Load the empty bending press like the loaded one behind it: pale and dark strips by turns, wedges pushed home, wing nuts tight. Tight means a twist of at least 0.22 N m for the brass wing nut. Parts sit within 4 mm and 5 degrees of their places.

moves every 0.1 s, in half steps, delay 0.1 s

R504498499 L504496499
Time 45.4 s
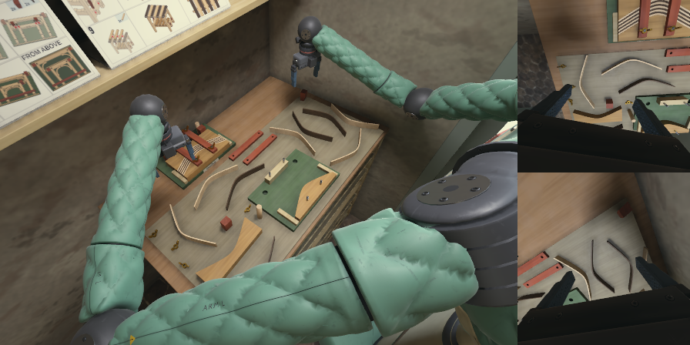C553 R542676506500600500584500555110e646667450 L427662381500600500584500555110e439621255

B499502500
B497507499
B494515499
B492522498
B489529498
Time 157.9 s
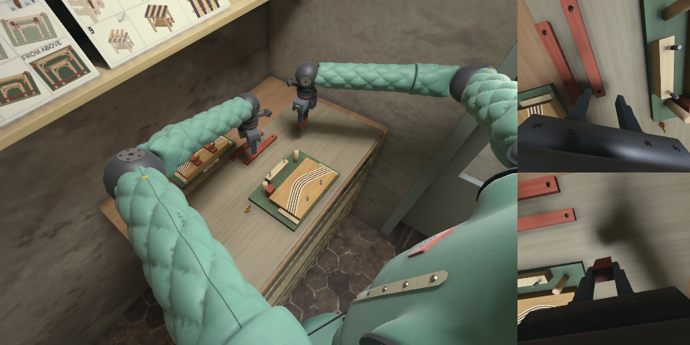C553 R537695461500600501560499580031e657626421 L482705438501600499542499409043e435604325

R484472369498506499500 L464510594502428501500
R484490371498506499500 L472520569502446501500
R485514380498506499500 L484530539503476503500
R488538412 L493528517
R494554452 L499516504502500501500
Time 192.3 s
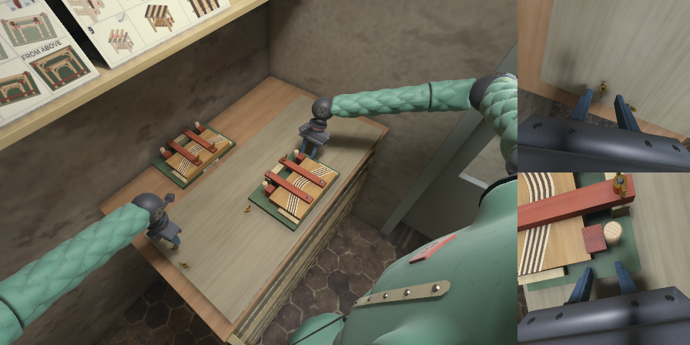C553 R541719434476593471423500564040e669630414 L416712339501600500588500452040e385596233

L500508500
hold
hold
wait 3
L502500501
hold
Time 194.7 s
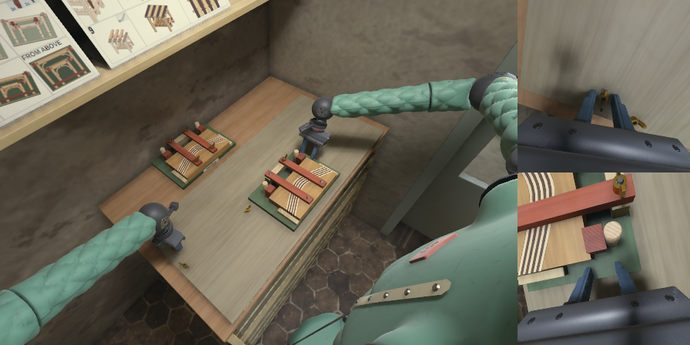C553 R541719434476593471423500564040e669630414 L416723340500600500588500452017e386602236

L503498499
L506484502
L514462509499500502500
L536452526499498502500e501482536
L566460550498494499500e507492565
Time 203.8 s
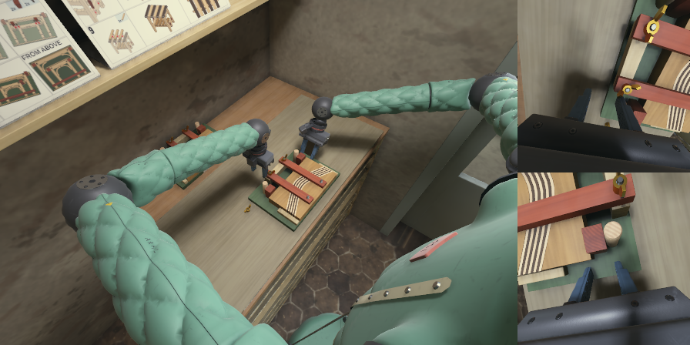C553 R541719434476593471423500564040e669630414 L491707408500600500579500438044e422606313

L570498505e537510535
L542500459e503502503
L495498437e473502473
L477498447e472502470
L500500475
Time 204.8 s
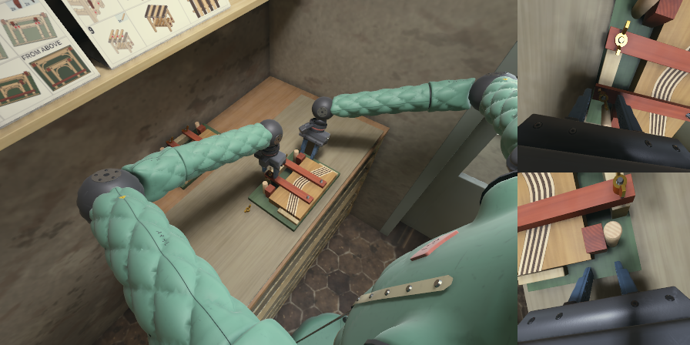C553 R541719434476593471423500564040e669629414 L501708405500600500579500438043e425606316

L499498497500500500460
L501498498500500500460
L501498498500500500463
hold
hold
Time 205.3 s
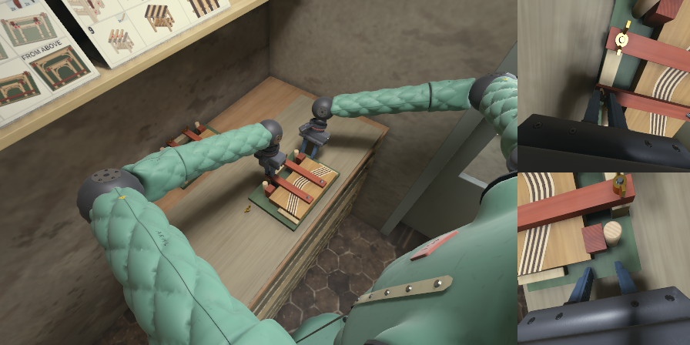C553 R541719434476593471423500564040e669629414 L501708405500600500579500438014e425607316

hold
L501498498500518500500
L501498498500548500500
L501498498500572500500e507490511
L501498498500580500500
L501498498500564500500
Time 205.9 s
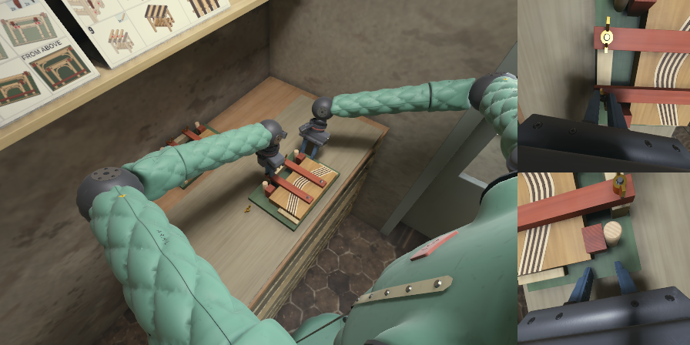C553 R541719434476593471423500564040e669629414 L501708405500600500558500418014e425605316

L501498496500536500500
hold
hold
L501498496500506500526
hold
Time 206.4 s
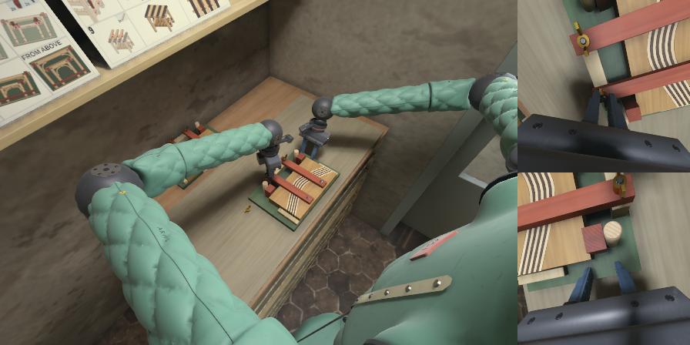C553 R541719434476593471423500564040e669630414 L501708405500600500533500406014e425604317

hold
hold
hold
hold
hold
hold
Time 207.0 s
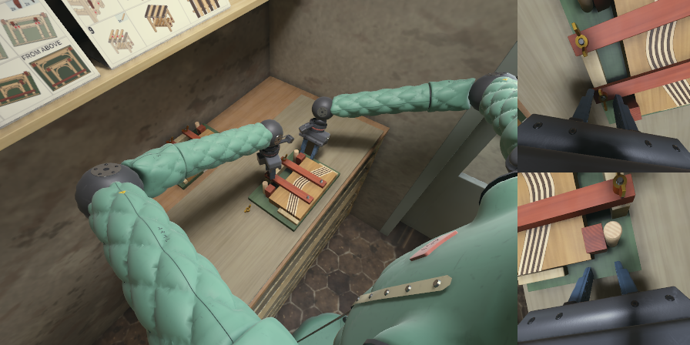C553 R541719434476593471423500564040e669630414 L502708405500600500532500405040e425604317

L498494499
L498478499
L497460497e497482501
L492448487e490470497
L479450473500504500500
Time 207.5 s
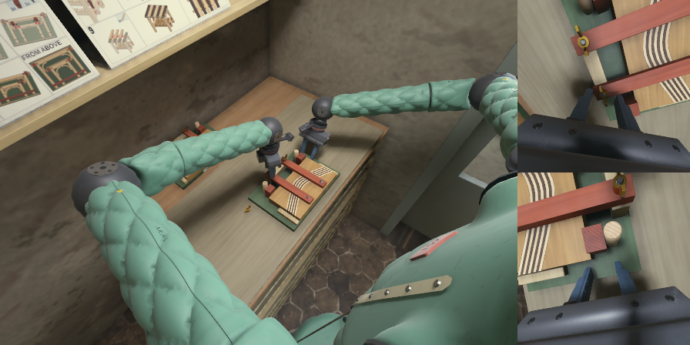C553 R541719434476593471423500564040e669630414 L501704405500600500531500405040e424601316

L454472446500512500500
L431498420500518500500e443492434
L416510407500520500500e435490419
L415512404500522500500e437492413
L419514403498522499500e443496413
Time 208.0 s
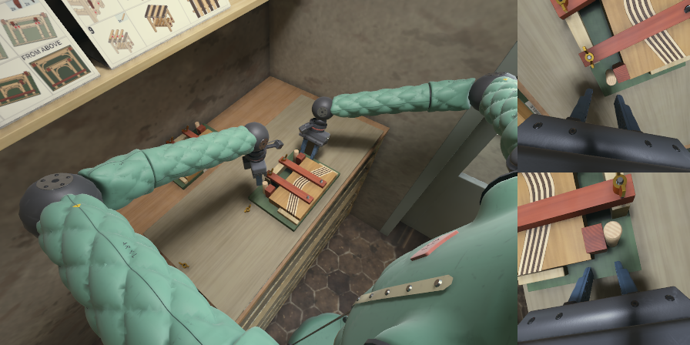C553 R541719434476593471423500564040e669629414 L488699390499600501520501402040e411594302

L421512404498522499500e448492412
L421512406498520499500e451490409
L419510405500520500500e453488403
L417512405500520500500e459492403
L417512405500522500500e462490400
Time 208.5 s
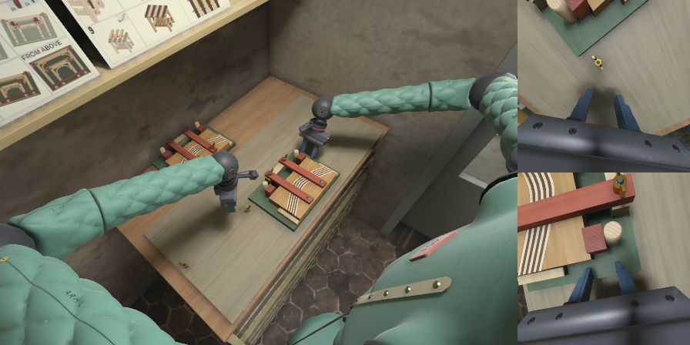C553 R541719434476593471423500564040e669629414 L466702366500600500501500400040e396591277

L419512405497522501500e467490399
L419512403499520502500e473492399
L421512406500520500500e477490399
L421512406500520500500e482488402
L417512405498522499500
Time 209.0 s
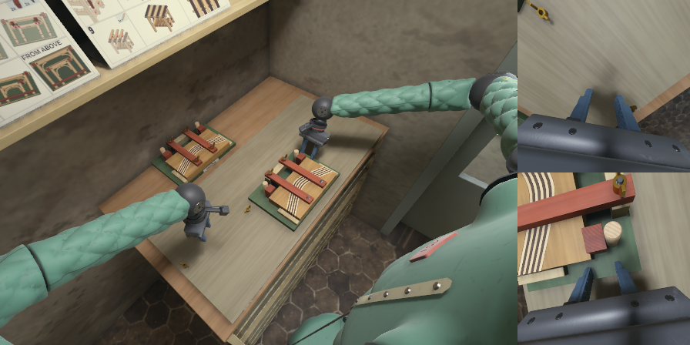C553 R541719434476593471423500564040e669629414 L444706341500600500481500402040e387588248

L426514414498520499500
L446524437500514500500
L468534461500508500500e501526465
L488528486e502536486
L499516497e503530499
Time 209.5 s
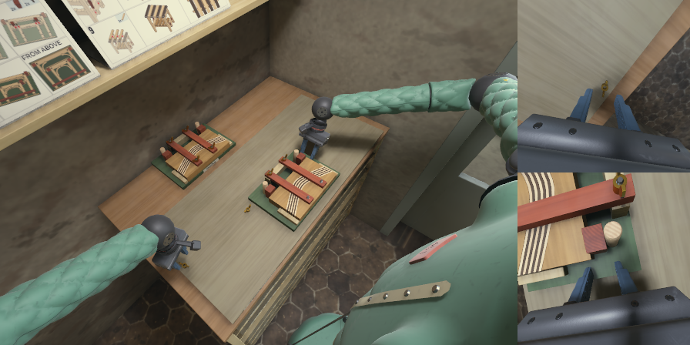C553 R541719434476593471423500564040e669630414 L427712322500600500467500406040e384588226

Le501518503
hold
hold
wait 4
L502498501
hold
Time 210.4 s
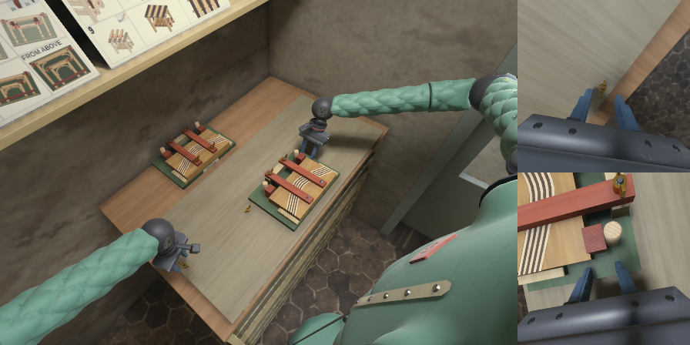C553 R541719434476593471423500564040e669630414 L427714322500600500467500406040e384592224

hold
hold
L504508501499500502492
L506518502
L504526501
L503528499
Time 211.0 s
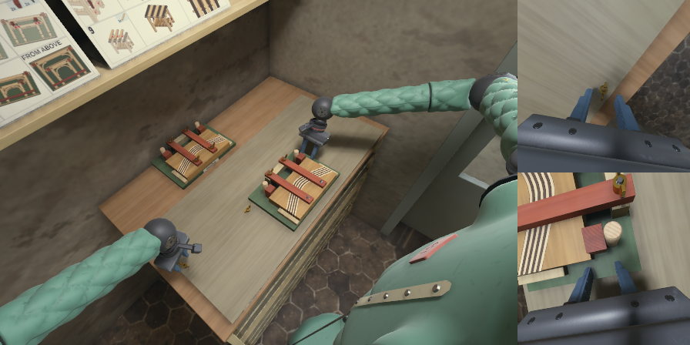C553 R541719434476593471423500564040e669630414 L427716322500600500467499406039e384593226

L503526499
L501522498
L501516498
L501508498
hold
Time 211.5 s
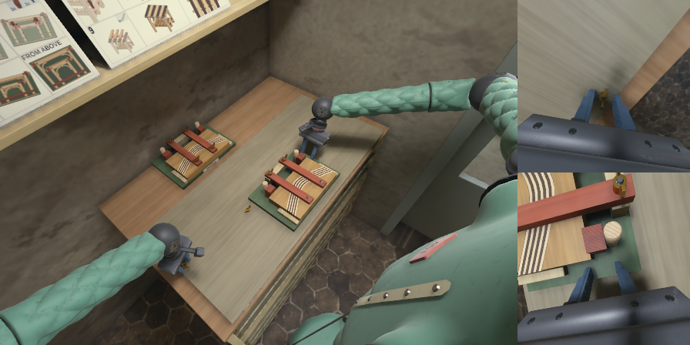C553 R541719434476593471423500564040e669630414 L427723322500600499467499406032e385597228

hold
L502498501
hold
L501498498500500500468
L501498498
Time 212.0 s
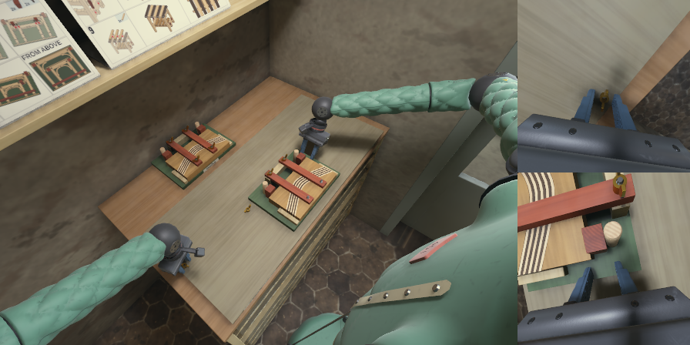C553 R541719434476593471423500564040e669630414 L427724323500600500467499406032e385597228

hold
hold
hold
hold
L502494501
L511474504503500499500
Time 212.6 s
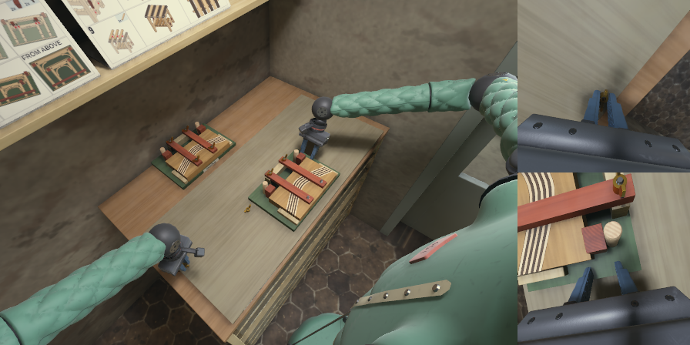C553 R541719434476593471423500564040e669630414 L427724322500600500467499406014e385597228

L526454512503496499500
L554456528500478500500e500494534
L584470541498460499500e505512564
L603478553500450500500e510524583
L609480555500450500500e514532588
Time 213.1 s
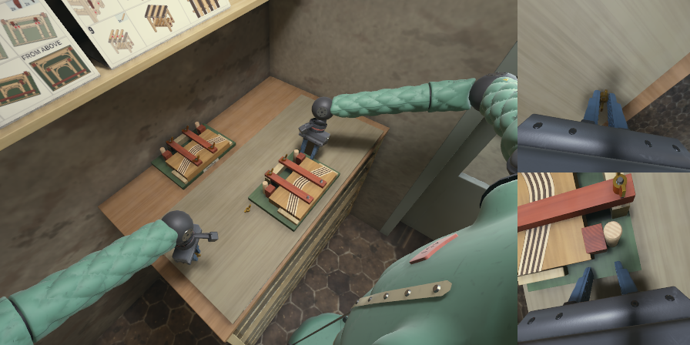C553 R541719434476593471423500564040e669630414 L441715329500600500486500401014e385596233

L608478557500452500500e517532591
L608478555501452498500e522534591
L612478556501452498500e527538594
L607478554501452498500e532540592
L607478554500452500500e537538596
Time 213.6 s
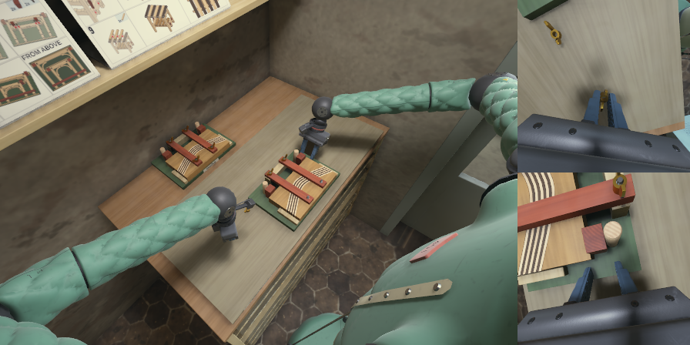C553 R541719434476593471423500564040e669630414 L470710344500600500530500405014e391604257

L607478554500452500500e541538595
L608480555500452500500e549542597
L607478554503452499500e553540592
L610476556503450499500e559538594
L607478554500452500500e564538591
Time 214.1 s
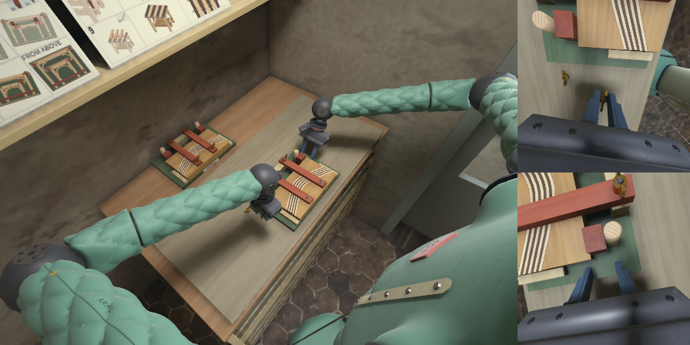C553 R541719434476593471423500564040e669630414 L499704359500600500569500427014e402614281

L607478554500452500500e569540589
L605480552501452498500e572538584
L605480552501450498500
L596482549501454498500
L567502534500468500500
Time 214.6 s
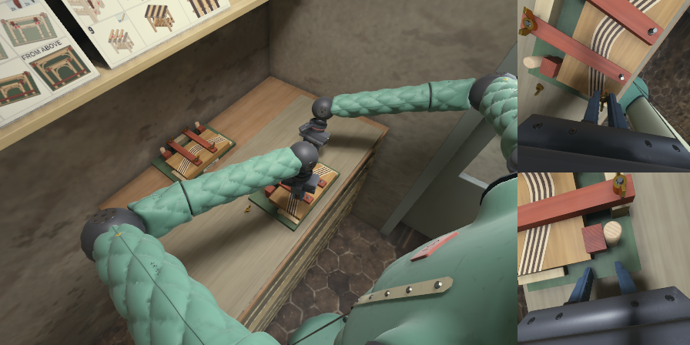C553 R541719434476593471423500564040e669630414 L527699373500600500593499464014e421624304

L540520519500484500500
L515522505
L503512499
hold
L499500497
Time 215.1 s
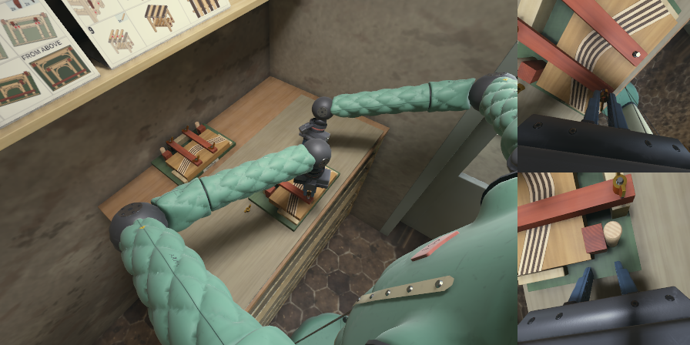C553 R541719434476593471423500564040e669630414 L535703377501600500597499475014e430630310

hold
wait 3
L499498496
L497498495
hold
hold
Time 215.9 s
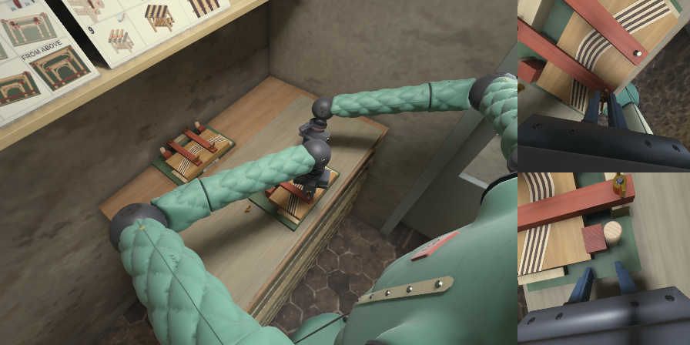C553 R541719434476593471423500564040e669630414 L535703377501600500597499474014e430630310

L501498498
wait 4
L499502497
L501506498500498500500
L501510498
L501510498
L498512499
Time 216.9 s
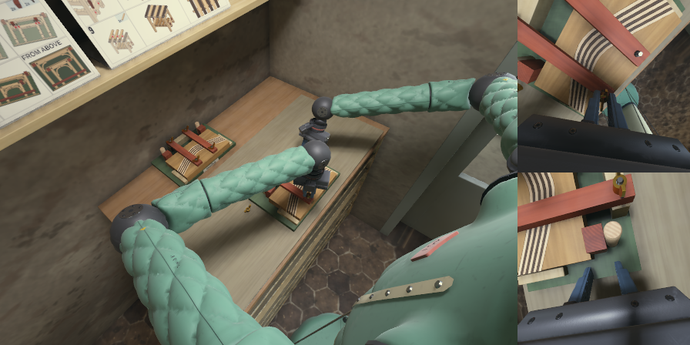C553 R541719434476593471423500564040e669630414 L535705377501600500597499475014e430631310

L498512499
hold
L501504498500508500500e502494507
L501504498500546500500e501474517
L501504498500580500500
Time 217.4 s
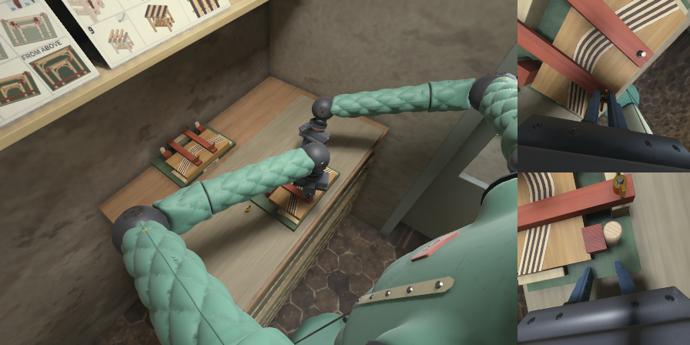C553 R541719434476593471423500564040e669630414 L535707377500600499596499473014e430632310

L501504498500562500500
L501504498500524500500
hold
hold
L501504498500500500529
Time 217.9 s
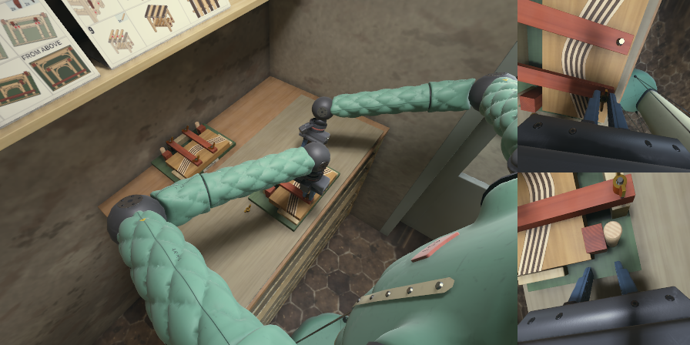C553 R541719434476593471423500564040e669630414 L535707377500600499579499439014e430626313

hold
hold
L501500498
L503496499
L518492508502500501500
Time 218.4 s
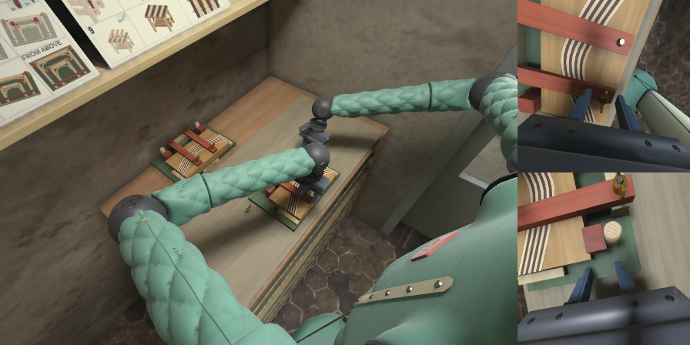C553 R541719434476593471423500564040e669630414 L535708377500600499579499439043e430626313

L540490513
L555492492502500501500
L556496463e526510519
L512500435
L464498428
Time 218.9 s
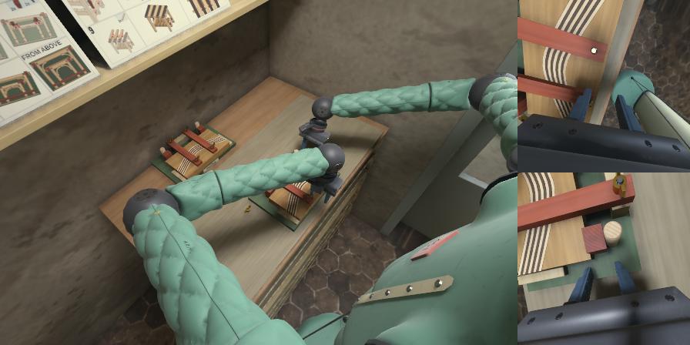C553 R541719434476593471423500564040e669630414 L546707374500600500579500439044e436628318

L435498467
L438500518
L485500560
L534498571e553498552
L568498532e555506551
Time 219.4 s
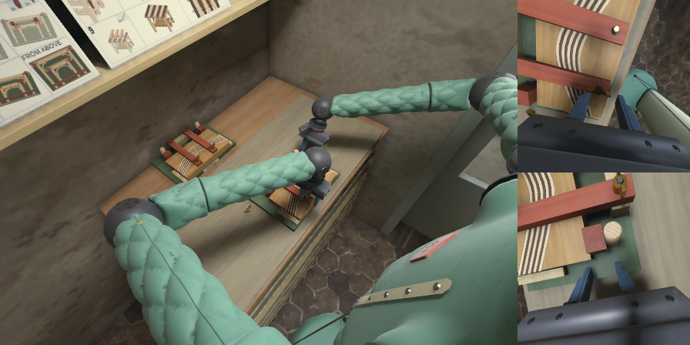C553 R541719434476593471423500564040e669630414 L536707375500600500579500439043e429627312

L561498479e532512525
L512500435e488512484
L463496425e454502454
L434498464e451490455
L439500521
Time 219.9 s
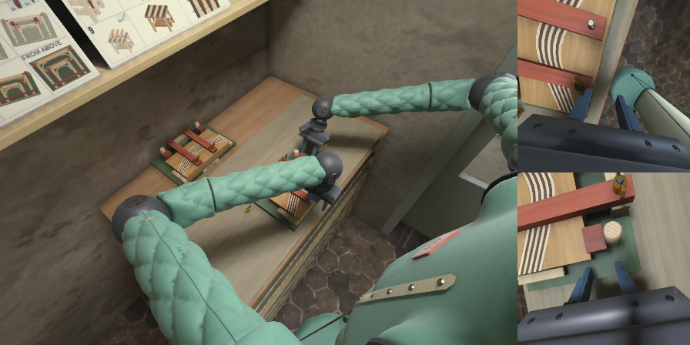C553 R541719434476593471423500564040e668630414 L540707367500600501579500439043e431627313

L485500562
L537500570
L568498532
L563498480e534514525
L514498435e488508486
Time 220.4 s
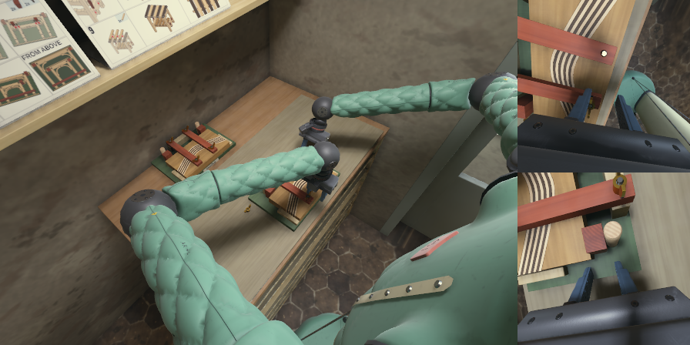C553 R541719434476592471423500564040e669629414 L543707377500600500579500439044e435627317

L463498423e451498455
L434498464e451488457
L440498519e474486481
L487500561e518494522
L536500572e553504550
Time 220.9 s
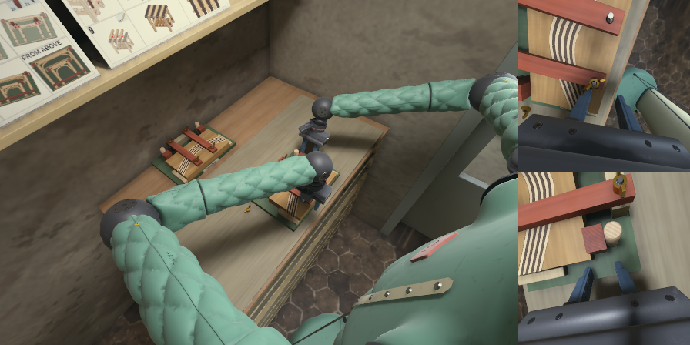C553 R541719434476593471423500564040e669630414 L534707371500600500579500439043e427626311

L568498532e555512546
L561498479e533516523
L512498437e486510483
L463498425e453500456
L434498464
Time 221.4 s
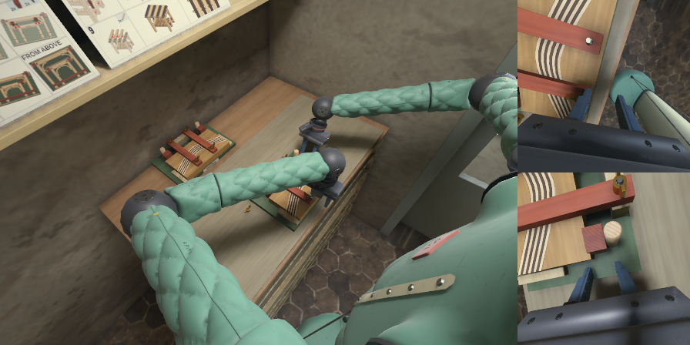C553 R541719434476592471423500564040e668630414 L544708370500600500579500439043e434628316

L439500514
L484498552
L521500559
L518498537
L489498509
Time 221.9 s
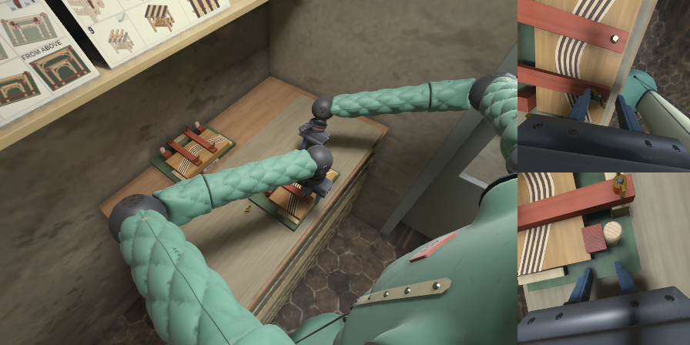C553 R541719434476593471423500564040e669630414 L538708377500600500579500439043e431626314

L478498495
hold
hold
hold
hold
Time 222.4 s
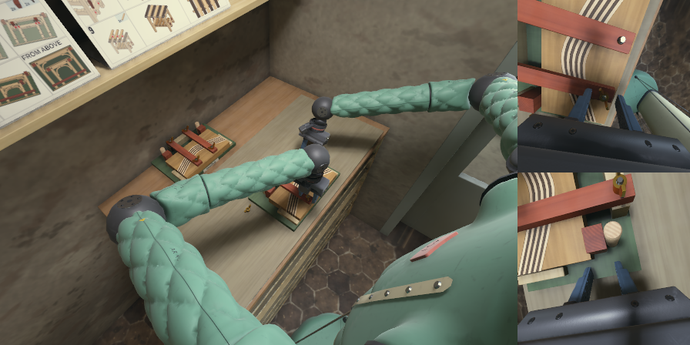C553 R541719434476593471423500564040e669630414 L535708377500600500579500439043e430626313

hold
L499498497500500500460
L499498497500500500460
L499498497500500500460
L501498498500500500480
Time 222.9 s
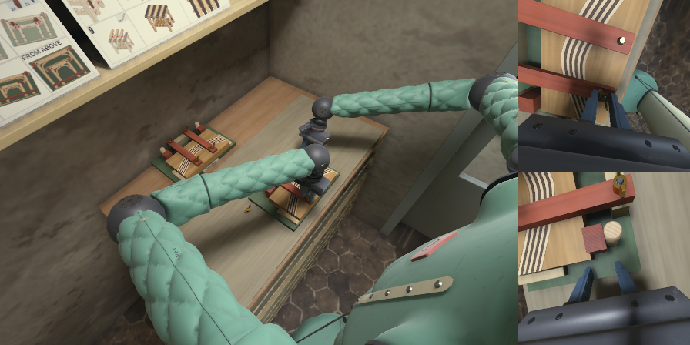C553 R541719434476593471423500564040e669630414 L535708377500600500579500439014e430626313

hold
hold
L501498498500518500500
L501498498500550500500e502472515
L501498498500572500500
L501498498500578500500
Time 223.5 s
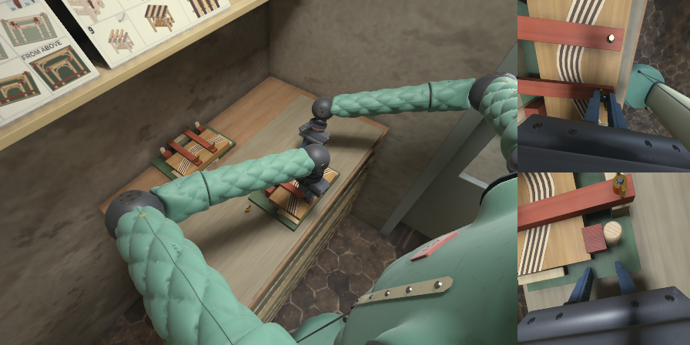C553 R541719434476593471423500564040e669630414 L535708377500600500563500422014e430623314

L501498498500564500500
L499498497500534500500
hold
hold
L499498497502506501526
hold
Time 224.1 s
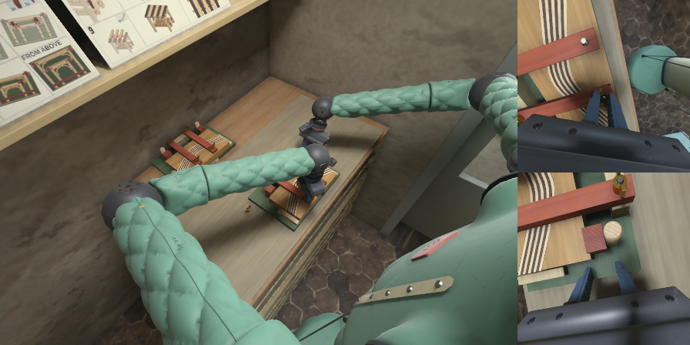C553 R541719434476593471423500564040e669630414 L535708377500600500534500406014e430618317

L499498497500504500500
hold
L501498498
hold
L501494498
